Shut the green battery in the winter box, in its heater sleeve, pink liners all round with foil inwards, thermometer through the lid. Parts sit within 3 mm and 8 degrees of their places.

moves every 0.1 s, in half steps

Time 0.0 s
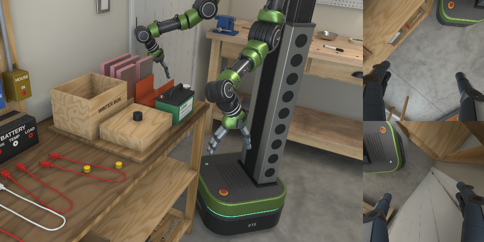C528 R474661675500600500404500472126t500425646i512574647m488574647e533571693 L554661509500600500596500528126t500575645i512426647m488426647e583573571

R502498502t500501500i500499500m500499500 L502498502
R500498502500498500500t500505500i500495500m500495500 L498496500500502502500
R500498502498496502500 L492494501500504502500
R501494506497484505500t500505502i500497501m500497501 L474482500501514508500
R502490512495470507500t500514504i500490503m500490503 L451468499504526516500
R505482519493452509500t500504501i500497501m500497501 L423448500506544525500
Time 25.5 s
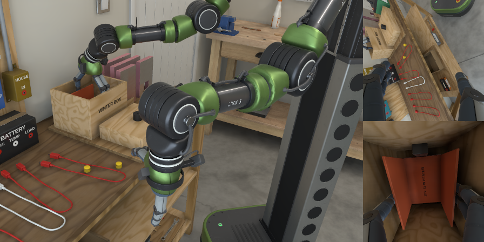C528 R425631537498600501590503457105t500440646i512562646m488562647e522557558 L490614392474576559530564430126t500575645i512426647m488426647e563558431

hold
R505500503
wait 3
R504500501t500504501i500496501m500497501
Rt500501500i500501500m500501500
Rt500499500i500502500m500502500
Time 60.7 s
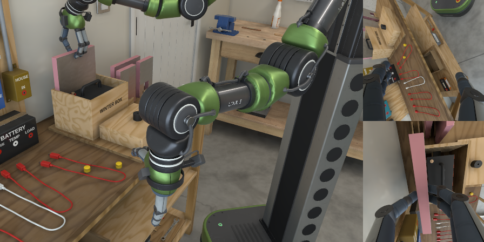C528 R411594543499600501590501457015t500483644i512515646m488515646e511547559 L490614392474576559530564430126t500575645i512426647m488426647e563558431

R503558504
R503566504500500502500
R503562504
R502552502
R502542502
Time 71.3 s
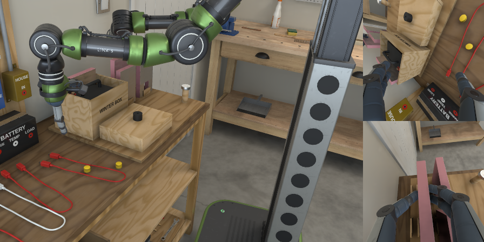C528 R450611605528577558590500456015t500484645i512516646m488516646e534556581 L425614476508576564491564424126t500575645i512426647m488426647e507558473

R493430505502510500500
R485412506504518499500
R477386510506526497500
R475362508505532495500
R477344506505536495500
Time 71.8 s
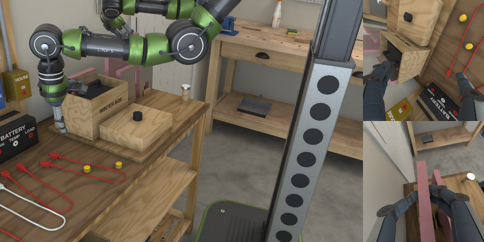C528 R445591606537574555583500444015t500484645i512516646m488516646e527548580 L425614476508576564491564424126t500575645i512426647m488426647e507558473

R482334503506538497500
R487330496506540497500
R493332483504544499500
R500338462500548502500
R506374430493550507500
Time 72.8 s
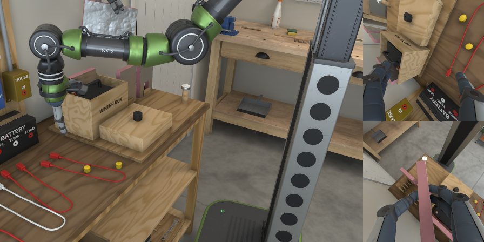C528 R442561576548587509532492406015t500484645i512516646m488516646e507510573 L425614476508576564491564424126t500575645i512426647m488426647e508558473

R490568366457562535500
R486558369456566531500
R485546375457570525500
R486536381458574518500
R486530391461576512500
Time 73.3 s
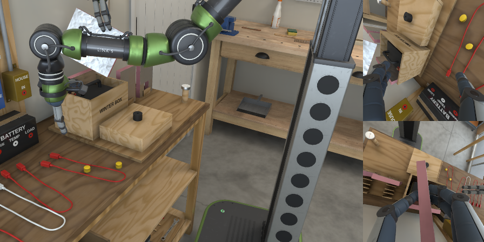C528 R438571552528591471496471405015t500484645i512516646m488516646e507510571 L425614476508576564491564424126t500575645i512426647m488426647e508558473

R487526401462578506500t500511496i500490496
R489520411466580501500
R490516423469582495500
R488508433470582490500
R487502443471580484500
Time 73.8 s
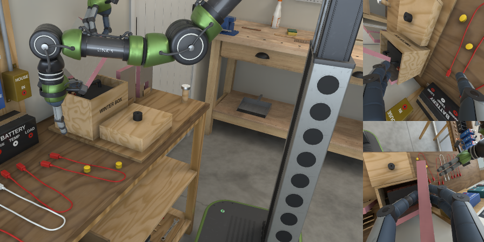C528 R434575531500581441444451433015t500484645i512516646m488516646e509516572 L425614476508576564491564424126t500575645i512426647m488426647e508558473

R485494452473580482500
R484488460474580478500
R485480466476578475500
R488476474475578471500
R493474481477576467500
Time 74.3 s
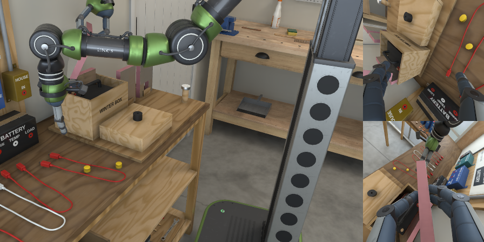C528 R429573523478572434412456481015t500484645i512516646m488516646e511523574 L425614476508576564491564424126t500575645i512426647m488426647e508558473

R503478491476574463500
R516488502477570457500
R530504514479568453500
R544518522481560452500
R552528524485550456500
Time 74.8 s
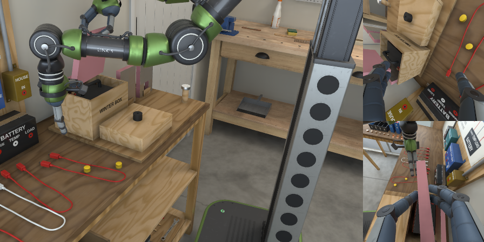C528 R433572524468571437406484530015t500484645i512516646m488516646e518537579 L425614476508576564491564424126t500575645i512426647m488426647e508558473

R548528521488538463500
R537522517492524475500
R522514511496512484500
hold
hold
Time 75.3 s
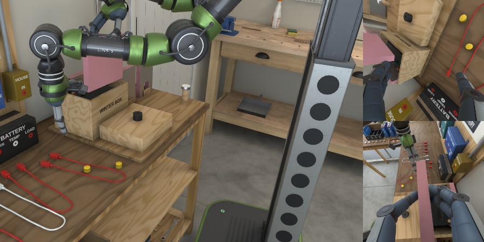C528 R438576526470573438410500543015t500484645i512516646m488516646e524545581 L425614476508576564491564424126t500575645i512426647m488426647e507558473

R504498501
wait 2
R504502501500502500500
R504506499
R506512499500504502500
R506516499
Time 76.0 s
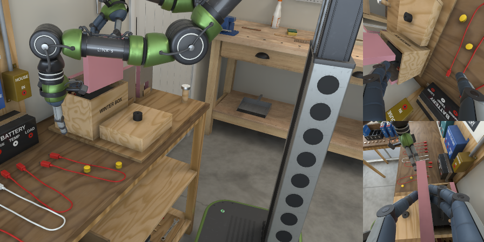C528 R438577526470573439410500544015t500484645i512516646m488516646e525546581 L425614476508576564491564424126t500575645i512426647m488426647e508558473

R506520499
R504520501
R505516505
R505512507
R505510507502500500500
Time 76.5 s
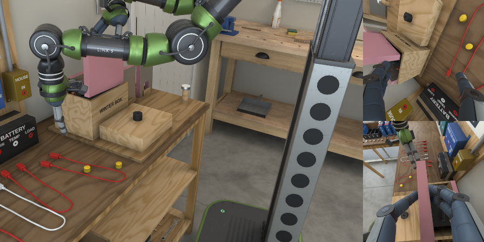C528 R438581526469573439410499545015t500484645i512516646m488516646e526547582 L425614476508576564491564424126t500575645i512426647m488426647e508558473

R505510503506500497500
R502510498
R501512494508500497500
R501516492506500497500
R503518491503500495500
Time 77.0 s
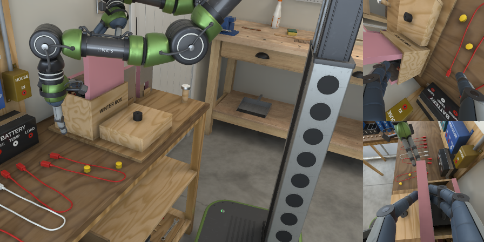C528 R438584526470576442410499544015t500484645i512516646m488516646e525546581 L425614476508576564491564424126t500575645i512426647m488426647e508558473

R503518493
R505518495
R506520497
R506524499
R504526501
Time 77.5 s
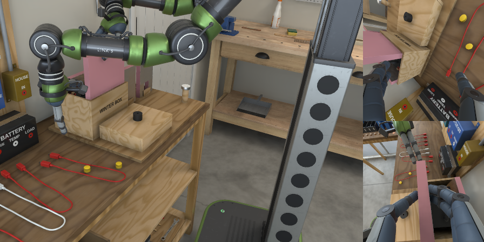C528 R439589524472577442410500544015t500484645i512516646m488516646e524545580 L425614476508576564491564424126t500575645i512426647m488426647e508558473

R504524501
R504520501
R504514501
R504508501
hold
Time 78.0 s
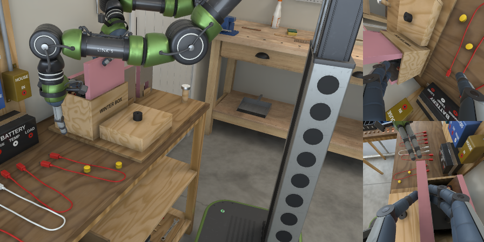C528 R439593524472576442410500544015t500484645i512516646m488516646e524545580 L425614476508576564491564424126t500575645i512426647m488426647e508558473

hold
hold
R504500501
R504508501e494502499 L504508501e496506499
R504524501e494518499 L504524501e496522499
R502542502e494534499 L504544501e496538499
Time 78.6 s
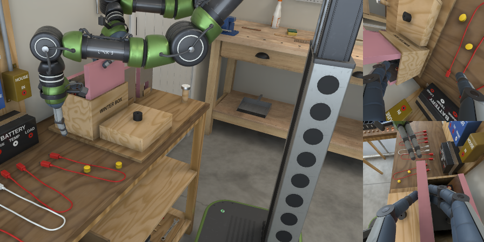C528 R439596524472576442410500544015t500484645i512516646m488516646e524546580 L425616476508576564491564424126t500575645i512426647m488426647e508559473

R502558502e492544499 L502558502e494548499
R502562502t500510497m500489496e494548499 L502562502e494552499
R504560501e494550501 L502560502e494552499
R505556503e494550501 L502556502e496552499
R505548503e496550501 L504548501e496552499
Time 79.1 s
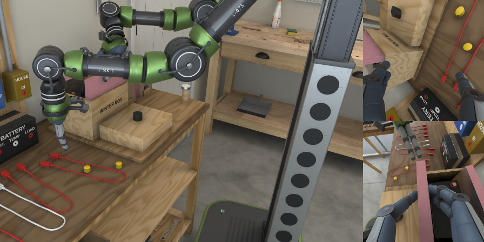C528 R439608524472577442410500544015t500484645i512516646m488516646e524557580 L425629476508576564491564424126t500575645i512426647m488426647e507570473

R504536501e496546501 L504534501e496548499
R504518501
hold
hold
hold
R504502501
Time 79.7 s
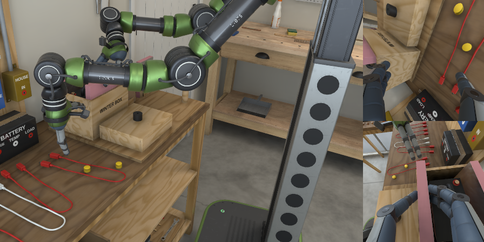C528 R439611524472576442410500544015t500484645i512516646m488516646e524563580 L425632476508576564491564424126t500575645i512426647m488426647e508576473

R502508502
R502516502500500498500
R502522502
R504524501502500498500
R504522501
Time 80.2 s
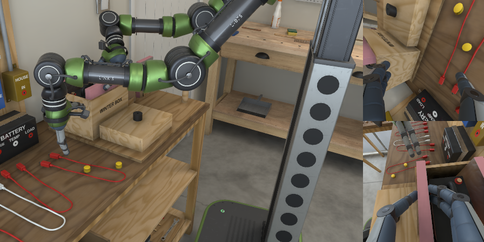C528 R439615524473577442410501544015t500484645i512516646m488516646e523562580 L425632476508576564491564424126t500575645i512426647m488426647e508576473

R504516501
R504510501
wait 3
Rt500506498i500495498m500495498
Rt500499500i500499500m500499500
Rt500498500i500501500m500501500
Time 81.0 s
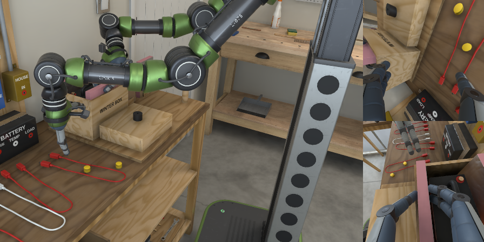C528 R439617524473577443410501544017t500482646i512516646m488517646e523562579 L425632476508576564491564424126t500575645i512426647m488426647e508576473

Rt500497500i500503500m500503500
Rt500498500i500503500m500503500
hold
Rt500498500
L502498502
R504494501
R504490501
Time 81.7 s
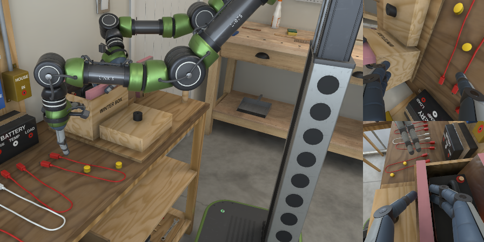C528 R439617524473577443410501544024t500479646i512520646m488520646e523562579 L425632476508576564491564424126t500575645i512426647m488426647e508576473

R504478501i500501501
R504460501
R504448501500500502500
R504442501
R501448504501498506500
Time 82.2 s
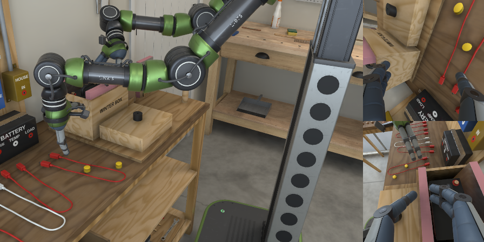C528 R439609524472577443410500544025t500479646i512521647m488520646e524563580 L425632476508576564491564424126t500575645i512426647m488426647e508576473

R495462509502492512500
R490474516508484525500
R484482527512474539500
R481486535518464550500
R480488543521456558500
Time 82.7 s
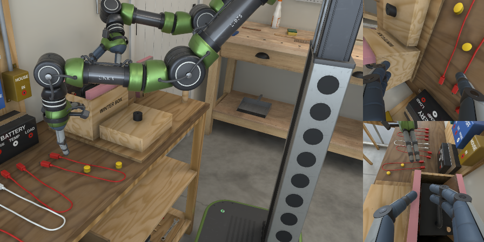C528 R436605527465575443407482533025t500479646i512521647m488520646e525564580 L425632476508576564491564424126t500575645i512426647m488426647e507576473

R485490547525450559500
R490494552529446558500
R496498553532442554500
R504502556534440550500
R513504557535438545500
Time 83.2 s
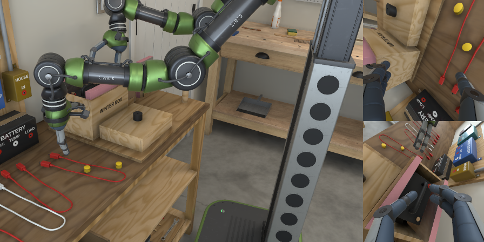C528 R433604538458570442420442487025t500479646i512521647m488520646e527567582 L425632476508576564491564424126t500575645i512426647m488426647e508576473

R521508558537436543500
R527510559536432539500
R533510560538430535500
R538508563539430529500
R542502564538428527500
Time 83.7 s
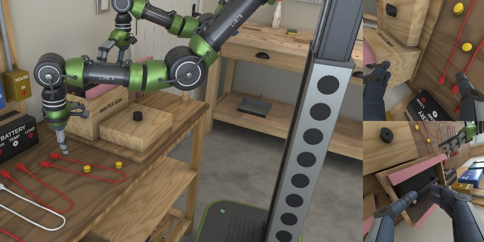C528 R439606550467575443453435440025t500479646i512521647m488520646e532572583 L425632476508576564491564424126t500575645i512426647m488426647e507576473

R545496568538428525500
R545492572538426523500
R548490578536424521500
R551492583533424519500
R552494589531422518500
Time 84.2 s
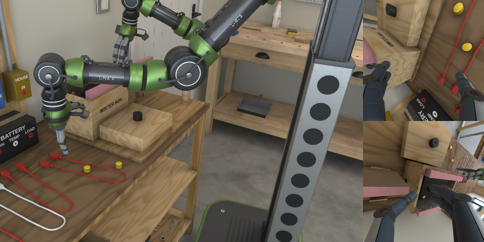C528 R448605565483585450502449414025t500479646i512521647m488520646e538578586 L425632476508576564491564424126t500575645i512426647m488426647e507576473

R553500595529422518500
R551502599525420520500
R548502604520420525500
R544502607515422530500
R541504611510424537500
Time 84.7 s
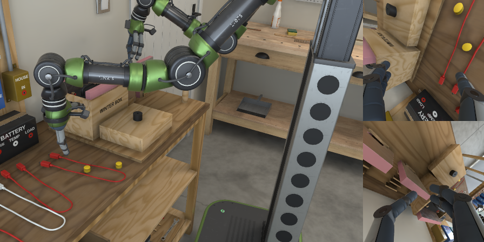C528 R457606585494590457554467423025t500479646i512521647m488520646e548584593 L425632476508576564491564424126t500575645i512426647m488426647e507576473

R541506613505428544500
R542506617500434551500
R543506613494446555500
R542506603492460554500
R537506581493474546500
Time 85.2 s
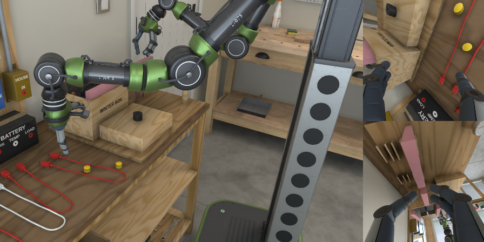C528 R465607607482585451587491452025t500479646i512521647m488520646e565591601 L425632477508576564491564424126t500575645i512426647m488426647e507576473

R526504555495484531500
R517502530497492519500
hold
R505500505
hold
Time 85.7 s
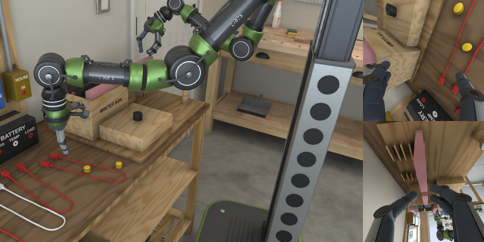C528 R467607612475582448590500457025t500479646i512521647m488520646e571593602 L425632476508576564491564424126t500575645i512426647m488426647e507576473

hold
hold
R502502500
R502504500
R502514500
R502524500
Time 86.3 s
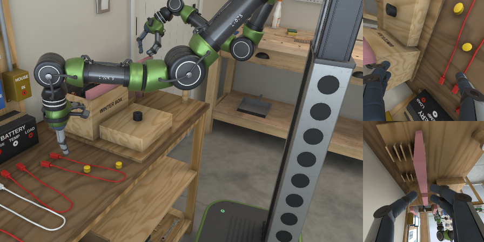C528 R467609612475582448590500457025t500479646i512521647m488520646e572593602 L425632477508576564491564424126t500575645i512426647m488426647e507576473

R500538500
R500544502
R500546502
R502540502
R502528500
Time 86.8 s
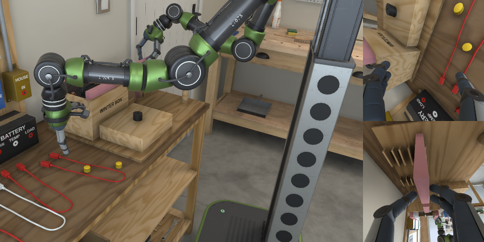C528 R467617612475582448590500457025t500479646i512521647m488520646e574594602 L425632477508576564491564424126t500575645i512426647m488426647e507576473

R502518500
hold
hold
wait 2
Rt500505500i500494500m500495500
hold
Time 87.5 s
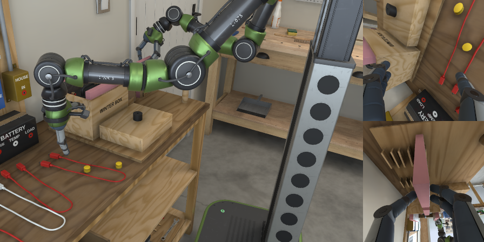C528 R467619612475582448590500457023t500480646i512520647m488519646e574594601 L425632477508576564491564424126t500575645i512426647m488426647e507576473

Rt500505500i500494500m500495500
Rt500501500i500498500m500499500
Rt500506498i500495498m500497499
Rt500511495i500492496m500493497
Rt500514494i500489495m500490496
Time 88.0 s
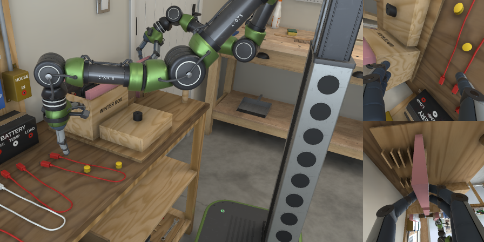C528 R467619612475582448590500457016t500483645i512516647m488516647e574594601 L425632477508576564491564424126t500575645i512426647m488426647e507576473

hold
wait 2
R502496502 L502494500
R502486502e496488503 L502486500e496486501
R502472502e496474503 L502472500e496472501
R502456502e496458501 L502454502e498456500
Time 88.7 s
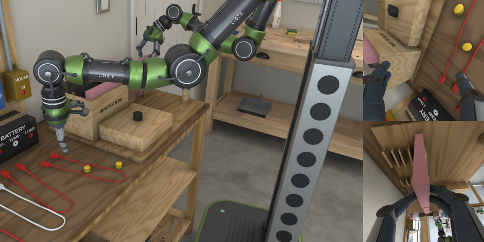C528 R466616612475582448590500457015t500484645i512516646m488516646e574593601 L425630476508576564491564424126t500575645i512426647m488426647e507575473

R504440501e496448503 L504440501e498446500
R504430499e494442503 L504430501e498442500
R504432499e494442503 L504432501e496440501
R502438500e496442503 L502436500e496440501
R502444502e496442503 L502442500e496440501
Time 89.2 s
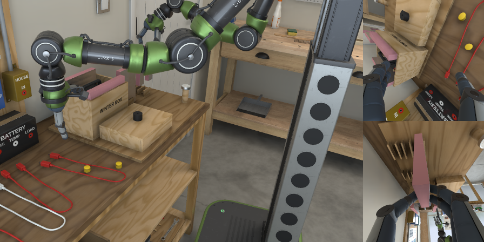C528 R467604612475582448590500457015t500484645i512516647m488516646e574582601 L425617476508577564491564424126t500575645i512426647m488426647e507564473

R502444502e496442503 L502442500e496440501
R502444502e496442503 L502442502e496440501
R502444500e496442501 L502442502e496440501
R502442500e496442501 L502442502e496440501
R504442499e496442501 L502442502e496440501
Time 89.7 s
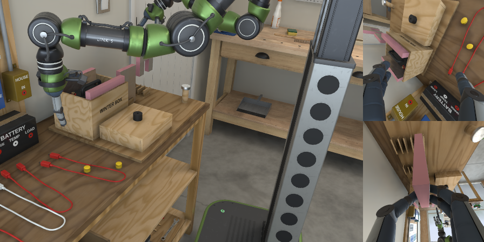C528 R467593612475582448590500457015t500484645i512516647m488516646e574571601 L425606476508577564491564424126t500575645i512426647m488426647e507553473

R504444501e498442500 L502442502e496440501
R502442502e496442503 L504442499e496440501
R502446502e498442500 L504446499e498440500
R502456502e498444500 L504454499e496442501
R502470500e500460500 L502470502e496456501
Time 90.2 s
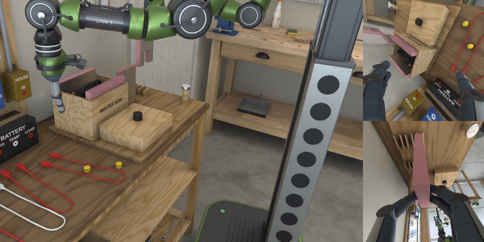C528 R467583612475582448590500457015t500484645i512516647m488516646e574559601 L425596476508577564491564424126t500575645i512426647m488426647e507542473

L502484502
hold
hold
hold
R502496502500502500500
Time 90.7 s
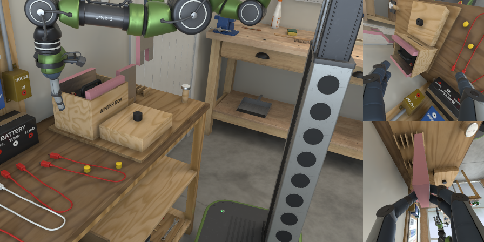C528 R466581612475582448590500457015t500484645i512516647m488516646e574557601 L425595476508576564491564424126t500575645i512426647m488426647e507539473

R498490500500508500500
R488478498502520500500
R474464490502534500500
R463452467502548502500m500489496
R457446440499556504500
